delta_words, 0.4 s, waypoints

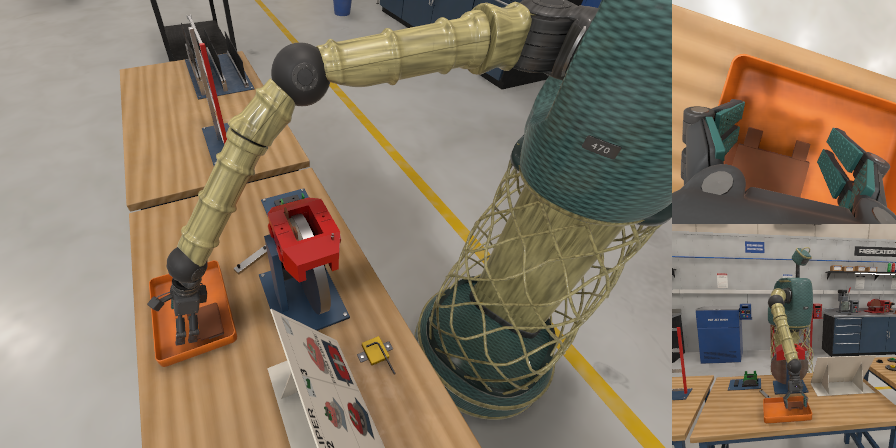R -397 896 489, -28 95 -12, -39 0 92, 101. Base. Camera 944, 1 72 69, 100 -1 0

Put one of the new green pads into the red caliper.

R right 7 up 67 away 54 tipaway 0 B500500500
